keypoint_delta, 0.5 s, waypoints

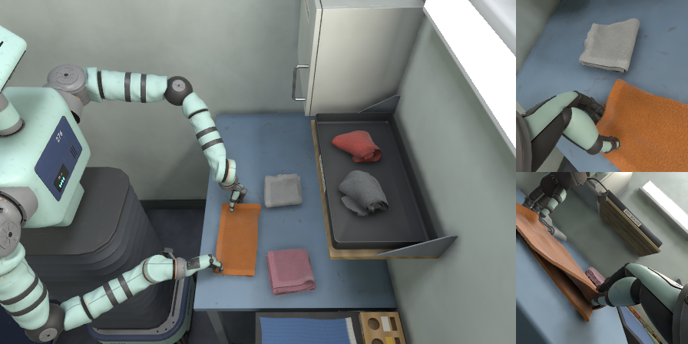R -151 1042 464, 58 81 10, 79 -59 14, 0, tips 13 34 106, 18 43 106, 3 40 106. L -105 1031 691, -14 90 -42, -37 -44 -82, 40, tips 12 -13 104, 18 -65 105, 4 -65 105. Base. Camera 1072, -2 77 63, 100 2 0

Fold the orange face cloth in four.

Rt503533484i497479489m501489494 L502494510507521531505503529t500500500i500500500m500500500 B499500500
